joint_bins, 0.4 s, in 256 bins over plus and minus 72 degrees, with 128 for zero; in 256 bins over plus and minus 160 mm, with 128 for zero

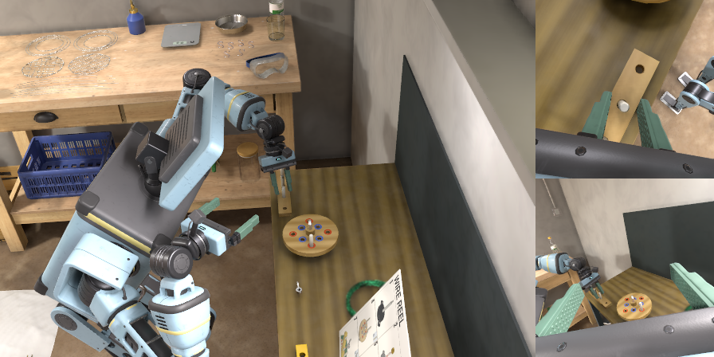R joints 95 30 -5 139 -94 76 20, 387 -100 388, 39 92 -7, 92 -38 4, 110. L joints 87 106 -60 132 -72 57 -35, 369 387 48, 24 -37 -90, -85 -53 -2, 34. Torso joints 303. Camera 802 -1116 1375, -24 74 -63, 96 26 -6

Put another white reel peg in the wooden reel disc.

128 128 128 128 128 128 128 255 128 128 128 128 128 128 129 15 128
